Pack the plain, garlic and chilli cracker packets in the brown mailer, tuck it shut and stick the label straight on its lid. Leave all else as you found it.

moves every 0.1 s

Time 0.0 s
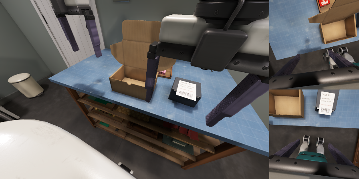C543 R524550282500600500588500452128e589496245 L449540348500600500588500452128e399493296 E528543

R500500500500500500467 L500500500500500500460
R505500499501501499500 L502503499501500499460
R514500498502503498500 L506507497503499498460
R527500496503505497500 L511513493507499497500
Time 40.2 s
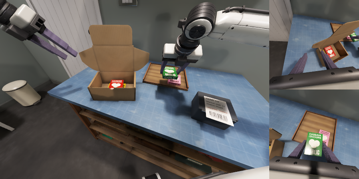C542 R545566354509585552599500484072e609518290 L427543354539582542591472471062e388535269 E487541

R462493459499497500500e481483508
R458493463499497500500e473479511
R453494470499498500500e464479515
R449495479499497501500e458481516
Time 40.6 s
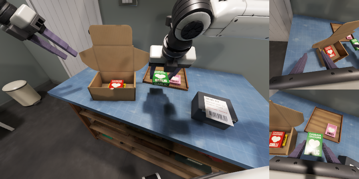C542 R528563338507585552599500487072e598509295 L427543354539582542591472471062e388535269 E487541

R446495490499497501500
R446495498500497501500
R445496506500497500500
R445497513500497500500
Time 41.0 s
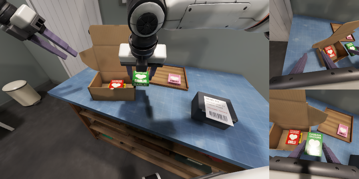C542 R504561337505586551600499491072e576504302 L427543354539582542592472471062e388536269 E487541

R446499516500497501500e452498506
R448502517501497501500e455500503
R454510517501497501500
R462520516501497501500
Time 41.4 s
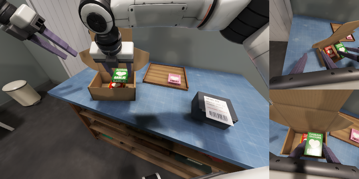C542 R482563344503586551600499495072e555505305 L427543354539582542591472471062e388535269 E487541

R475529513
R487533510
R495530506501499500500
R499523503
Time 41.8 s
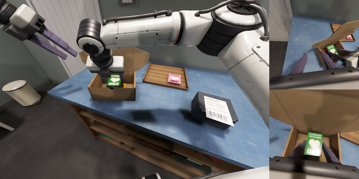C542 R474575348502586551600500497072e548512307 L427543354539582542591472471062e388535269 E487541

R500513501
R501506501500500500517
R501502500e501498499
Re501497499
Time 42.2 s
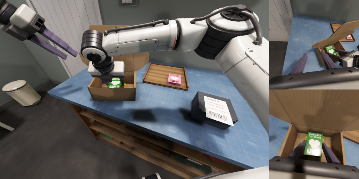C542 R474579349502586552600500497072e548514308 L427543354539582542591472471062e388535269 E487541

hold
hold
hold
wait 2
R500492499 L506501504
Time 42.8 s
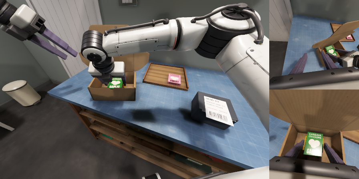C542 R474579349502586552600500497089e548513308 L427543354539582542591472471062e388536269 E487541

R501482498500499501473 L513502510
R506469498499498503500 L518502516
R513460498499497504500 L519501520500499501500
R523460500500495505500e540485495 L514501517
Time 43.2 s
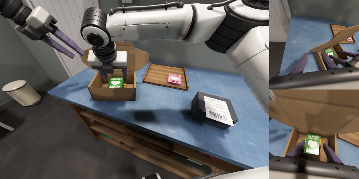C542 R477567348497586551600504500070e554509307 L434544360538582542592472472062e394534274 E487541

R533465504500493507500e553491494 L507500511
R540471508499492508500e561500493 L502500506
R545476511499492508500 L501500502
R546478513499493508500
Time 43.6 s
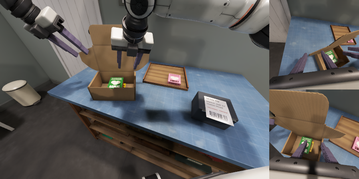C542 R494553350481585550598515512062e580508303 L436544363538582542592472472062e397533275 E487541

R546480513498493508500
R541482515499493507500
R533485517500495506500
R520490516500497504500
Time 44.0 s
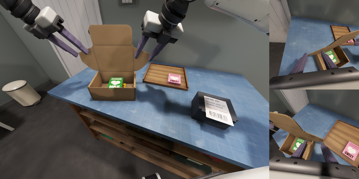C542 R511545357466582546594527521062e599516297 L436544363538582543592472472062e397533275 E487541

R508495514499498502500e503500498
R501498510
hold
R500500501
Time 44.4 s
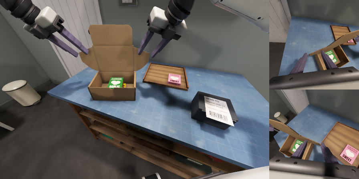C542 R514544361464582545593529523062e600516297 L436544363538582543592472472062e397533275 E487541

hold
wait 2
R495500500 L505500499
R492500499501500499500 L509500498501500499500
R493500498 L508500497
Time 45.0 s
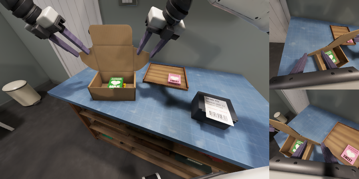C542 R512544361464582545593528523062e598515297 L438544363538582543592472472062e397533275 E487541

R495500496500500500500 L504500496
R496500493 L504500493
R495500488499499502500 L505500489499501499500
R494498483495499507500 L506498483495501493500
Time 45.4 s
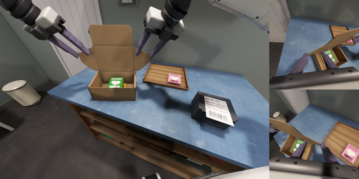C542 R511544358465582545593528522063e599515297 L438544360538582543592472472063e395535274 E487541

R491497479491499513500 L509496479490501487500
R484496477489499516500 L516496477488501484500
R477497478488499517460 L522497479488501483460
R475501488488499517460 L524501488488501483460e504507504
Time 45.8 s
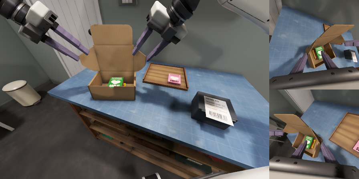C542 R505542349448579533585549517062e603519296 L443542351554578531584450479063e394537274 E487541

R477503499488500517500 L523503498488501484460e509504507
R481504503489500517500 L520504502488501484500
R484505502489500517500 L517505501488500484500
R490506496489500516500 L510506495489500485500
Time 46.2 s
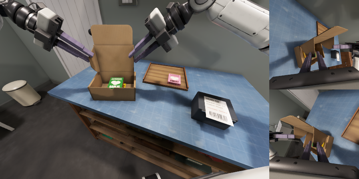C542 R497544349430568521570571506022e604526298 L452544350572567516569429489023e398540277 E487541

R496507489490499515500 L504507489489500486500
R499511481493499510500 L500511482493500490500
R500517478496500505500e516509488 L500516479497500495500
R500521479 L499520479
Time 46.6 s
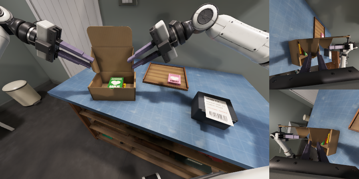C542 R495549342419557514558582499023e610533294 L453549343581557510558419498023e394550274 E487541

R500523481 L500523481
R500524484 L500523484
R500523487 L500522488499500500497
R500519491 L500517492499500500496
